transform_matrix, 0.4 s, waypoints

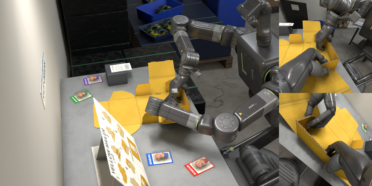R 415 -74 20, -28 -4 -96, 95 16 -28, 21, tips 15 28 124, 21 63 124, 4 65 124, -12 63 122, -28 65 109. L 461 56 50, -67 1 -74, 2 100 -1, 1, tips 11 -35 125, 21 -51 126, 4 -51 124, -13 -51 122, -27 -49 109. Base. Camera 842 1309 1085, -12 -81 -58, -98 18 -5
right matrix: -0.160 0.947 -0.278 0.415 0.987 0.156 -0.037 -0.074 0.008 -0.281 -0.960 0.020; gripper: 0.021; thumb: 0.015 0.028 0.124; index: 0.021 0.063 0.124; middle: 0.004 0.065 0.124; ring: -0.012 0.063 0.122; little: -0.028 0.065 0.109
left matrix: -0.738 0.019 -0.674 0.461 0.018 1.000 0.008 0.056 0.674 -0.006 -0.739 0.050; gripper: 0.001; thumb: 0.011 -0.035 0.125; index: 0.021 -0.051 0.126; middle: 0.004 -0.051 0.124; ring: -0.013 -0.051 0.122; little: -0.027 -0.049 0.109
base: 0.000 0.000 0.000

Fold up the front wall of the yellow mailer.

right matrix: -0.158 0.937 -0.311 0.412 0.987 0.149 -0.054 -0.075 -0.004 -0.316 -0.949 0.009; gripper: 0.020; thumb: 0.015 0.031 0.123; index: 0.021 0.064 0.124; middle: 0.004 0.067 0.125; little: -0.027 0.065 0.109
left matrix: -0.739 0.019 -0.673 0.460 0.015 1.000 0.012 0.057 0.673 -0.001 -0.740 0.048; gripper: 0.006; thumb: 0.013 -0.031 0.124; index: 0.021 -0.055 0.126; middle: 0.004 -0.056 0.124; ring: -0.013 -0.056 0.122; little: -0.027 -0.054 0.109
